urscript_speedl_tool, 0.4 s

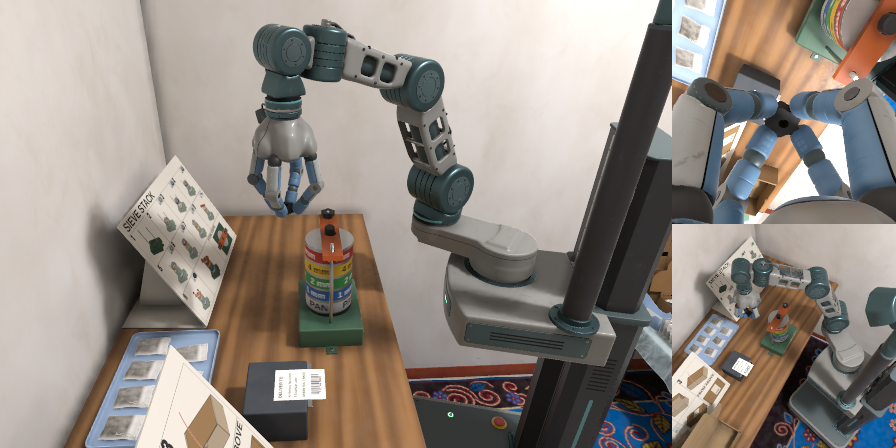R -82 369 762, -1 100 0, 96 0 -27, 24, tips 0 -21 156, 20 0 156, 0 22 157, -22 0 156. Base. Camera 1529, 1 47 88, 100 -2 0

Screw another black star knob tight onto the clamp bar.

speedl(in_tool([0.110, 0.129, 0.056, 0.01, 0.00, -1.11]), a=5)
rq_move(241)
set_thumb([0.000, 0.000, 0.000])
set_index([0.000, 0.000, 0.000])
set_middle([0.000, 0.000, 0.000])
set_ring([0.000, 0.000, 0.000])
set_base([0.000, 0.000, 0.000])
